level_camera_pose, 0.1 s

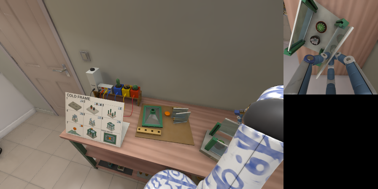R 566 514 333, 3 100 5, 62 -6 78, 0, tips 0 -10 146, 5 4 146, -5 4 146. Base. Camera 722, 0 64 77, 100 0 0
R642629333503600505562494578000t500500500i500500500m500500500 B500500500

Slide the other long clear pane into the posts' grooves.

R642636333504600505562494578036t500528481i469481469m531481469
